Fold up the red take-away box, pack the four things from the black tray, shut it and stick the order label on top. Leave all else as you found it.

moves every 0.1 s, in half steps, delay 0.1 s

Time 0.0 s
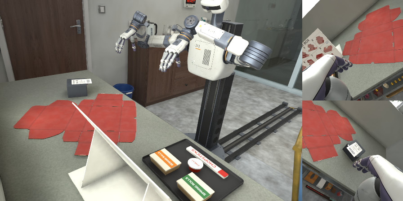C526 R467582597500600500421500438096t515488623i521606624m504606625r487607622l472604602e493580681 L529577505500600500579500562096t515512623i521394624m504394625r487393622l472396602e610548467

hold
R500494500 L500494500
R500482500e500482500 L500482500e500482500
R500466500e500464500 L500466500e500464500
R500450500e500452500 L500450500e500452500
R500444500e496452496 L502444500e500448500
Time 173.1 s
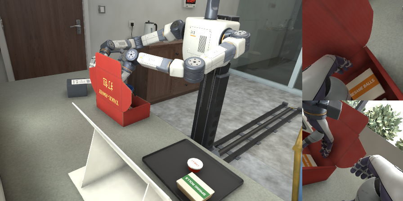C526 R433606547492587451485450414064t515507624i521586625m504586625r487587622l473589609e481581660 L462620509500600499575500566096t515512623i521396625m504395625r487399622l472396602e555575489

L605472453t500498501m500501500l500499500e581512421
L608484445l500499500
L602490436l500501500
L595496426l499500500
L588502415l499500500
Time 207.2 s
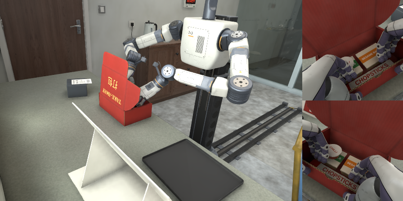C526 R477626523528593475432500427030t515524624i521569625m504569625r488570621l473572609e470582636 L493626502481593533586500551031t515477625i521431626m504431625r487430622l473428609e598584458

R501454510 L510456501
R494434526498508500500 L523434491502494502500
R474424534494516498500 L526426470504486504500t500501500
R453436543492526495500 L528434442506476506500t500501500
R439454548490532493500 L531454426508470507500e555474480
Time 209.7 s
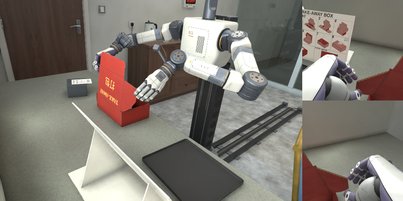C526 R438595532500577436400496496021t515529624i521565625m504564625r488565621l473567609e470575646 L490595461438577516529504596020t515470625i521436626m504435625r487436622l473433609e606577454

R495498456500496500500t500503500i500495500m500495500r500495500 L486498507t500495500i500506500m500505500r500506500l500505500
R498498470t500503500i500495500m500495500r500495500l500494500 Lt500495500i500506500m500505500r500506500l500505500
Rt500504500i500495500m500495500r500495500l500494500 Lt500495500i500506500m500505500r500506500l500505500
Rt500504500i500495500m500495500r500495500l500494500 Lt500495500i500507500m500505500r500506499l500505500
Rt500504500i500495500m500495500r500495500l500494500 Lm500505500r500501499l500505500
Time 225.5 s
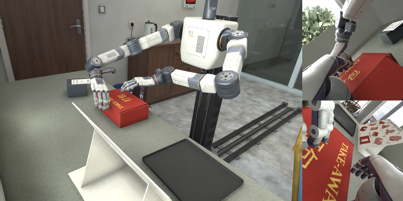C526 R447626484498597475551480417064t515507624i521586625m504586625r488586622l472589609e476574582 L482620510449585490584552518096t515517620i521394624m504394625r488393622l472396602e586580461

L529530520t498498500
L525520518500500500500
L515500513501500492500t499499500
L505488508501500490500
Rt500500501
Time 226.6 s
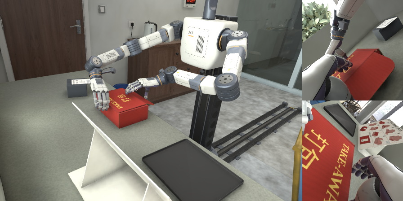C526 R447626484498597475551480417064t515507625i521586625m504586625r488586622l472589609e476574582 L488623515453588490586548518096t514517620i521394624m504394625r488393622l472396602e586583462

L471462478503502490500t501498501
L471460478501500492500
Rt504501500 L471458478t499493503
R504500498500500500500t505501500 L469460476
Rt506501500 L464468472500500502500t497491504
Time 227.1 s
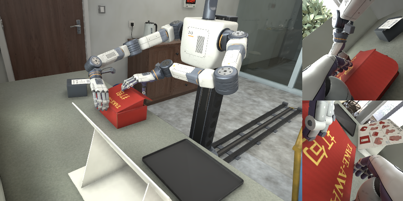C526 R447626484498597475552480417064t511507624i521586625m504586625r488586622l472589609e477573581 L483615511459591492589541518096t517525616i521394624m504394625r488393622l472396602e582574460

Rt507501500 L458478469500500504500t496491504e490478497
Rt508501500 L456494467500500502500t496491504
Rt507501501 L458510469500500498500
Rt506501501 L464520476503500486500
L471520482504500474500t498495502
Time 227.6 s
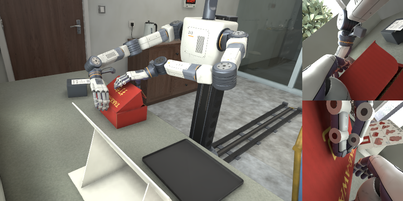C526 R447626484499597475552480417064t515507624i521586625m504586625r488586622l472589609e477573581 L474612505460591492589541518096t514519619i521394624m504394625r488393622l472396602e579570460

L481516491506500466500
L488512497506500462500t499496502e459450513
L498516504509500460500t499496502i500502501
R502502498t504502500 L505522508509502456500t499495502
L507530510509502454500t499495502i500506502
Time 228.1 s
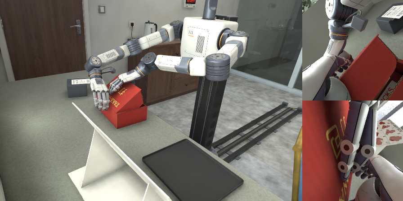C526 R447626484498597475552480417064t516507625i521586625m504586625r488586622l472589609e477573581 L470615503483598496596518520096t514517621i521390622m503392625r488393622l472396602e571561463

L507534510509502454500t499493502m502503501
L507538509508502464500t500492502i501509503m502506502
L508542507t500491503i502512505m503509504
Lt500491503i503514506m503512505
Rt504501500 Lt500490503i503515506m504514505r500501500
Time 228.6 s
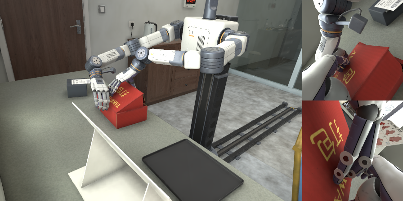C526 R447625484498597475552480417064t515507624i521586625m504586625r488586622l472589609e477573581 L471614504502600500598498521096t514515622i519387621m502385622r488393621l472396602e565556466

Lt500489503i504516506m504516504
L510536505503502488500t500490503i502520505m502522502r500512500l500509505
L514518503500502500500t500492503i502518504m502520502r500512500
L516504503497504510500r500512500l500510505e523500483
L516500503497504514500t500491503i501521503
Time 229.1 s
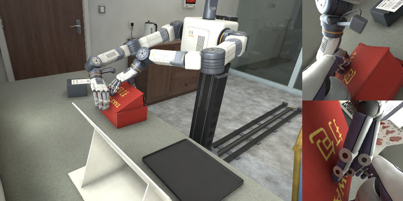C526 R447626484499597475552479417064t516507624i521586625m504586625r488586622l472589609e477573581 L471614504498600500598502521096t515516622i520391622m503391624r488402621l472403606e567556465

L514502501499502512500t500497501i501512502m501514501r500505500l500503501
Rt501501500 L510504499499500508500i500510501m500512500r500504500
L506506498500502506500i500509501m500505500
Rt499501501 L504508498498502504500t499490503i500506501m500501500
L502508496500500504500m500498500
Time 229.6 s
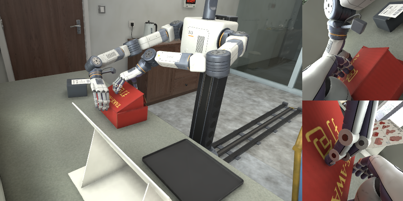C526 R447626484498597475552480417063t518508624i521586625m504586625r488586622l472589609e477573581 L473612504486599497597514520094t517515622i521406625m504407625r488410621l473409608e572558462

Rt498500500 L502508496500500504500t497488503i500505501m500499500r500501500l500501500
L502512496500500504500i500506501m500501500
Rt498499500 L502516498
L504520498
L506522500500500500500
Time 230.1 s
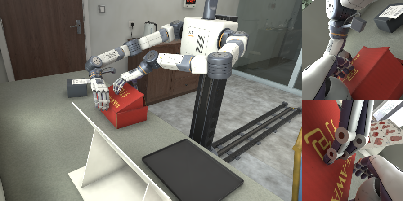C526 R447626484498597475552480417063t516508625i521586625m504586625r488586622l472589609e477573581 L474613504483598497596518520090t517511623i521406625m504406625r488411621l473410608e573560461

L506520500500500500500
Rt500500499 L504516500
hold
hold
hold
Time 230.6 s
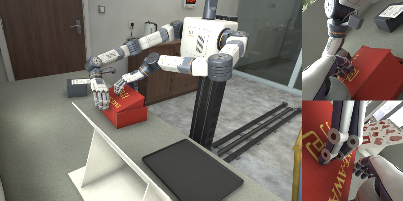C526 R447626484498597475551480417063t515508624i521586625m504586625r488586622l472589609e477573581 L474615504481598496596519520090t517511623i521406625m504405625r488411621l473410608e574561461

L510502501497502512500
L516496503494502526500
L520492505494500530500t498491502i500508500m500503500r500502500l500501501e533528488
L516488505494500524500t499492502r500503500l500502501
L512488507497500516500i500503500m500503500r500503500l500503501
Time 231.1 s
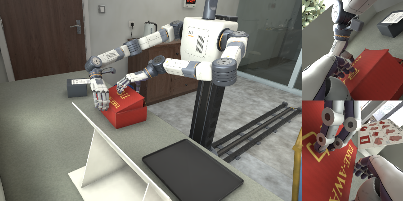C526 R447626484498597475551480417064t514507624i521586625m504586625r488586622l472589609e477574581 L477614505467594493592534519081t516506625i521413626m504408625r488412621l473410609e579565459

L508488505t499493501i500503500m500503500r500503500l500504500
Rt501500501i501500501 L504492504i500502500
Lt500494501r500502500
L500498500t500494501i500502500m500502500r500502500l500501500
Ri501500500 Lt500493501r500502500
Rt501502500m500499500
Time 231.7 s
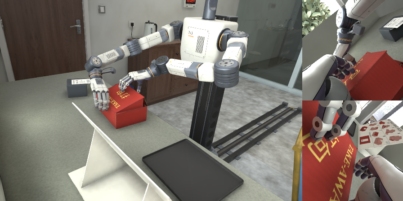C526 R447626484498597475551480417064t515507625i521586626m504586625r488586622l472589609e477574581 L478612505463592493591538519073t516503625i521417626m504412625r488417621l473415609e581566458

R500500500t501511500i500496500m500497500 L500500500i500501500m500501500r499502500l500501500
Rt501520498i500491499m500494499 Li500501500m500501500l500502500
Rt501520497i500490499 L498496500500500500500r500501500
Rt501508499i500494500m500498500 L498492502t499494500i500501500m500501500r500501500
Rt500495501i500501501m500502501 L498488502500500498500
Rt500489502i500503501m500503501 L496488502500500494500i500501500m500501500
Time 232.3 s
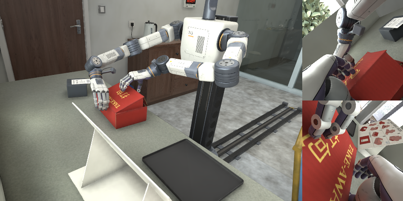C526 R447626484498597475551480417038t515526623i521578625m504581624r488586622l472589609e477574581 L478611505463593493591538519070t516501625i521419626m504414625r487419621l473417609e581566458

Rt500489501i500504500m500503500 L492486497501500490500t500494500i500502500m500502500r500502500l499501500
Rt500492500 L488486495503500488500l499502500
Rt500494500i501503500m500502500 L485488491503500486500t499494500i500502500m500502500r500502500
Rt500495500 L479490489503500482500t499496499i500491500m500496500r500491500l500492500
Ri501503500 L475496486503500478500t498495499l501492500
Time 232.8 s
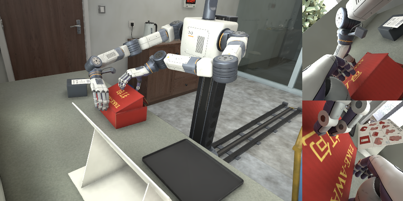C526 R447626484498597475551480417055t515513624i520582626m504585625r488586622l472589609e477574581 L477608505470595494593530519065t516499625i521421626m504416625r487421622l472419609e578561459

Rt501497500 L473504484506500476500t497493500
L479508487503500482500t497491500l500498499
Rt501498500 Lt497490500e486484507
Rt501498500 Lt496489500
Lt496488500
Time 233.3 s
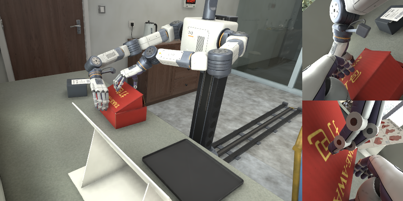C526 R447626484498597475551480417059t514511624i520584626m504585625r488586622l472589609e477573581 L473609503486599497597515520074t517500624i521412626m504412625r487412622l473412610e572556461

Lt495487500
L500498498498502506500t495498501i500489500m500489500r500489500l499488495
L514488507495502518500t495506501i500485499m500482500r500482500l499483492
L527482516494500532500t495509500
Rt501498500 L543480523493500540500t495509498i500492498
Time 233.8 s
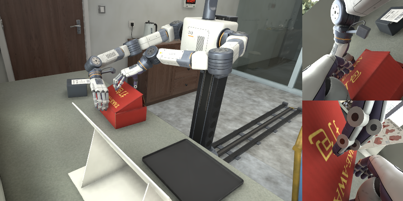C526 R447626484498597476551480417059t514510624i520584626m504585625r488586622l472589609e477573581 L474607504481598496596519519085t516502625i521402626m504402626r487402622l473406607e573555460

L550488527493500542500t497506497i500496499
L556504532491500542500t499505498r500499500
L554522534491500542500t503503499l499496498e548578497
L544538529493500540500t504501500e544580505
L531542518494500536500t504500501
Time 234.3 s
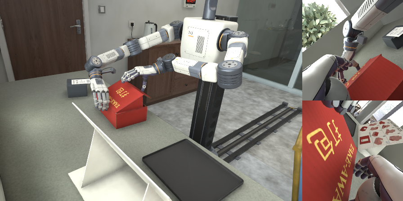C526 R447626484498597475551480417061t514509624i521585626m504585625r488586622l472589609e477574581 L484606510451586489585550517096t511513622i521394624m504394625r487393622l473399604e585569457

L514540507496502526500
L498530498497502518500
L488520493
L488510493
L492502495
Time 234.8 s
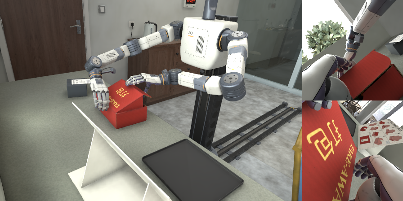C526 R447626484498597475551480417061t514509624i521585626m504585625r488586622l472589609e477574581 L486613511434574487573567515096t515513623i521394624m504394625r487393622l472395602e591581459

hold
hold
hold
L492492495
L485484489
L479476487
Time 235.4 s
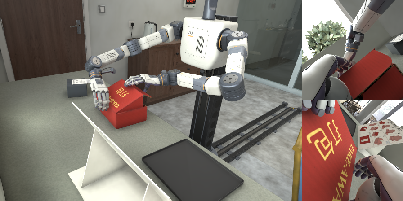C526 R447626484498597475551480417061t514509624i521585626m504585625r488586622l472589609e477574581 L485613510434574487573567515096t515512623i521394624m504394625r487393622l472395602e591581459

L479474487
L481474487e488478495
L481476487t499499500e488476495
L483480487
L485486491
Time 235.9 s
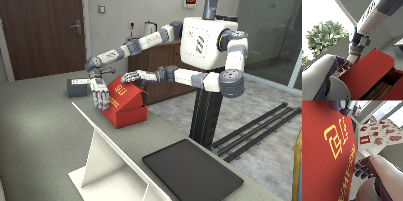C526 R447626484498597475551480417061t514509624i521585626m504585625r488586622l472589609e476574581 L480607507434574487573567515096t516513623i521394624m504394625r487393622l472395602e588576458

L492492495t499499500
L496496498t499498501
hold
hold
hold
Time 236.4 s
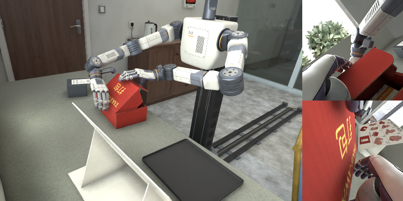C526 R447626484498597475551480417062t514509624i521585626m504585625r488586622l472589609e477574581 L478605506435574487573567515096t515512623i521394624m504394625r487393622l472395602e588575458

hold
L518488507497500514500i500505501m500503500r500504500l500502501
L537476516494500524500t501500500i500516501m500512500r500512500l500509505
L549468523t500501500i500516501m500512500r500512500
L543464523500500502500i500511500m500512500r500512500e510488493
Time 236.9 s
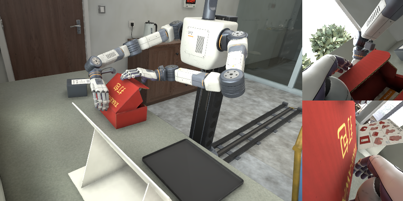C526 R447626484499597475551480417062t514508624i521585626m504585625r488586622l472589609e477574581 L481603507429569486568572513096t515511623i521401625m504398625r487398622l472398604e590578458

L525462520503500484500t500491502i500501500m501500500l500506502e489458489
L509462513506500470500t500477504i500505501m500501500e475438488
L490460499506500462500t500491501i500501500m500504500r500503500l500504501e467424490
L477462488507500460500t500491499m500505500r500502500e462416494
L459476477509500458500t500499499m500501500
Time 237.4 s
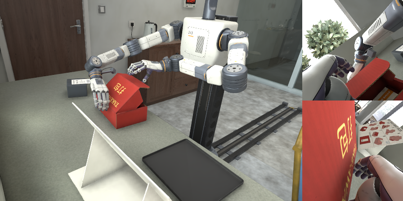C526 R447626484499597475551480417062t514508624i521585626m504585625r488586622l472589609e477573581 L486594511439578488577562515071t515496626i521413626m504407625r487410622l473411609e588568456

L452496473509500458500t501488501i500509500m500504500r500505500l499500500
L459518477508500462500t501472499i500518499m500508499l499501499
L473534486506500468500t502467497i500520498m500510499l499501499
L483548489503500478500t498504498i500494500m500499500r500497500l499495499
L481564483t496508498i500493500m500495500l499493498
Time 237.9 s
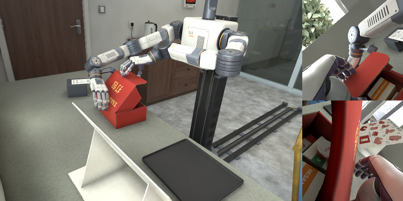C526 R447626484498597475551480416061t511509624i520585626m504585625r488586622l472589609e477573581 L479593507464593493591536518057t518488626i521417625m504416625r487415622l473417611e580554457

L471578476503498486500t495508498r500496500e485520509
L466574474503498482500i500497500m500498500
L471560478504500476500t494494501m500503501r500502500l500500499
L477554482504500470500t496477501i500517502m500510501r500502500l500501500
L483548487506502474500t497461498i500528502m501516500r500504500
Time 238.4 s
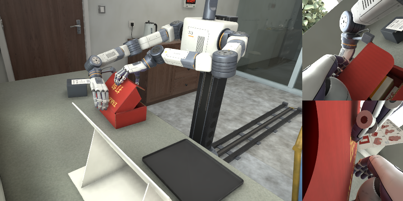C526 R447625484498597475551480417062t512508624i520585626m504585625r488586622l472589609e476573581 L474603503473596494594528520088t520504623i520399623m503403624r487410621l473412610e576557459

L491546491505502478500t498448493i500534501m501520499r501506500
L494526494t500463493i500523499m501510499r501505500
Li500520497m500511499r500504500l499506499
Lt501492498i499517498m500509500r500503500l499509499
Lt500499500i499513499m500507500
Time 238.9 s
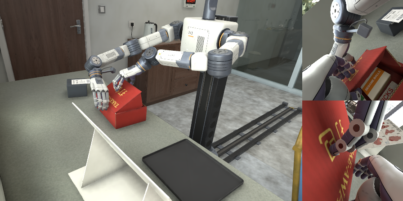C526 R447625484498597475551479417062t513508624i521585626m504585625r488586622l472589609e476573581 L472608502482598497596518519036t517469622i521417625m504420624r488416621l474417611e572556461

Lt500503501i499510499m500505500r500502500
Lt500503501i500507500m500503501r500501500
Lt499502501i500505500m500502501
Lt497499500r500501500
Lt496499499i500504500
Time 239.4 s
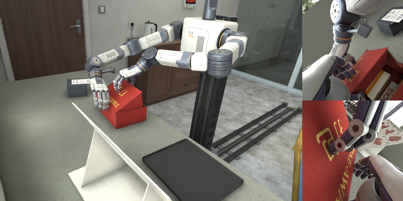C526 R447625484499597475551479417062t514508624i521586626m504585625r488586622l472589609e476574581 L472609502483598497597518519044t519480625i521420625m504423625r488418621l473425610e572556461

Lt496498499i500503500
Lt496498499m500501500
Lt496498500i500502500
hold
hold
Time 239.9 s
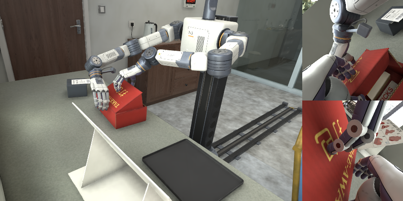C526 R447625484499597475551479417062t514508624i521586626m504585625r488586622l472589609e476574581 L472609502483599497597517519048t519484625i521421626m504423625r488419621l473425610e572556461

hold
hold
L500492498497496512500t498498500i500501500m499500500
L500476500494494528500t500499500m500501500
L498464498492492538500t500501500i500498500m500498500r500498500l500498500
